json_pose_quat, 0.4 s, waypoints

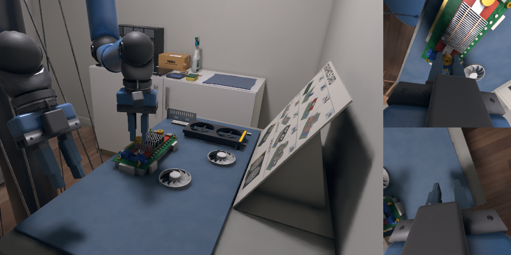R 401 -286 969, 45 -10 -89, -21 -98 0, 28. L 388 -35 940, 0 0 -100, 93 38 0, 20. Base. Camera 738 -577 1253, -32 86 -41, 93 37 6
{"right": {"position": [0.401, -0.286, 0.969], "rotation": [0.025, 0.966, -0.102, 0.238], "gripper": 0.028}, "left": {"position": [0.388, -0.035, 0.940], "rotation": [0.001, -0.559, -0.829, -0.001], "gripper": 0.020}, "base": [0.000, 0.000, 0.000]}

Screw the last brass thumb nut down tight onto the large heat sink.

{"right": {"position": [0.401, -0.285, 0.969]}, "left": {"position": [0.390, -0.039, 0.931], "rotation": [0.001, -0.550, -0.835, -0.001], "gripper": 0.000}}
